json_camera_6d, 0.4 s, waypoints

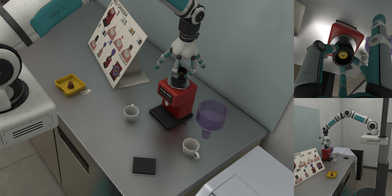R 132 -106 1253, -9 75 66, 10 66 -74, 47, tips 0 -31 145, 100 -32 140, 19 26 146, -19 25 146, -89 -29 145. Base. Camera 975, 9 -75 -66
{"arm": {"position": [0.132, -0.106, 1.253], "rotation": [0.991, 0.004, 0.131, 0.096, 0.663, -0.743], "gripper": 0.047, "thumb": [0.000, -0.031, 0.145], "index": [0.100, -0.032, 0.140], "middle": [0.019, 0.026, 0.146], "ring": [-0.019, 0.025, 0.146], "little": [-0.089, -0.029, 0.145]}, "base": [0.000, 0.000, 0.000]}

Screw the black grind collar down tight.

{"arm": {"position": [0.133, -0.105, 1.253], "rotation": [0.772, 0.470, -0.427, -0.628, 0.465, -0.624], "gripper": 0.035, "thumb": [0.000, -0.032, 0.145], "index": [0.100, -0.032, 0.141], "middle": [0.019, 0.027, 0.146], "ring": [-0.019, 0.026, 0.146], "little": [-0.089, -0.029, 0.145]}, "base": [0.000, 0.000, 0.000]}
